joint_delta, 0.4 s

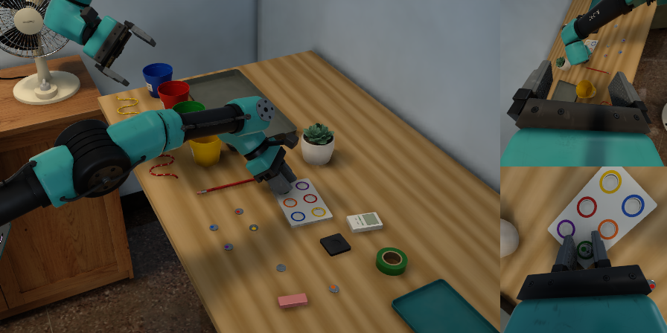R joints -27 81 32 122 -59 73, 825 162 29, 59 -27 -76, -42 -91 0, 27. L joints 10 -1 120 78 30 21, 505 269 313, 77 -52 -36, -61 -46 -64, 94. Camera 629 -893 871, 8 80 -60, 99 -11 -1

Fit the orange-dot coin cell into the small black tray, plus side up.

R498493494504485498509
